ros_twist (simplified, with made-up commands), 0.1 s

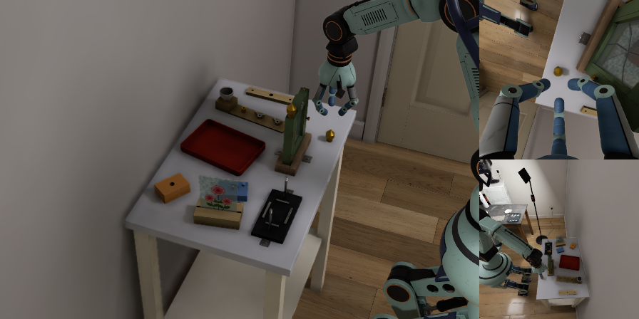R 398 -129 116, 0 0 -100, 99 -14 0, 33, tips 0 -25 146, 21 12 146, -21 13 147. Base. Camera 43 1356 1315, 28 -68 -68, -92 -39 1

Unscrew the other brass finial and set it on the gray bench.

twist: {linear: {x: 0.012, y: 0.029, z: 0.204}, angular: {x: 0.05, y: 0.02, z: -1.75}}
gripper: {position: 0.034}
thumb: {thumb_x: 0.000, thumb_y: 0.000, thumb_z: 0.000}
index: {index_x: 0.000, index_y: 0.000, index_z: 0.000}
middle: {middle_x: 0.000, middle_y: 0.000, middle_z: 0.000}
cmd_vel: {linear: {x: 0.000, y: 0.000}, angular: {z: 0.00}}
